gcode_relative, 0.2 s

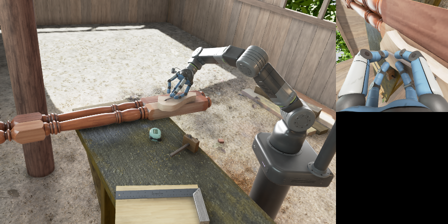R 548 -238 943, 54 52 -66, -83 23 -50, 26, tips 0 -22 146, 19 0 146, 2 20 146, -21 1 147. Camera 725 1014 1592, -11 -85 -51, -99 6 12

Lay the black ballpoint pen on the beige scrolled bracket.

G91 G1 X0.1 Y0.0 Z5.5 A0.0 B0.0 C0.0 S30.4
M100 (thumb) 0.0 1.3 0.0
M100 (index) -1.7 -0.2 -0.3
M100 (middle) -1.1 -1.5 -0.5
M100 (ring) 2.0 -0.2 -0.1
